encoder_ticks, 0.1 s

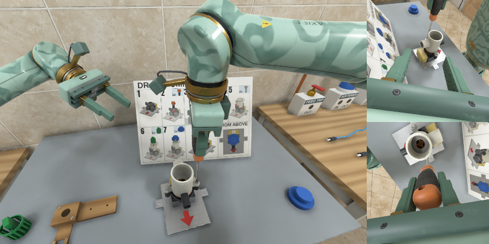R joints 121 12 -89 98 -108 113 -50, 437 8 233, 0 1 -100, 99 16 0, 33. L joints 93 58 -69 84 -69 106 -108, 503 225 262, -23 -85 -47, -97 26 0, 54. Torso joints 241. Base. Head 8 39. Camera 194 12 487, 77 10 -63, 13 -99 0
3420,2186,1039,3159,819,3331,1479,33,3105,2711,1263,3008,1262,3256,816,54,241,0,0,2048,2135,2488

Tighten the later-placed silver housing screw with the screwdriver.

3422,2185,1028,3162,827,3316,1382,23,3105,2710,1263,3007,1262,3257,816,54,241,0,0,2048,2135,2488
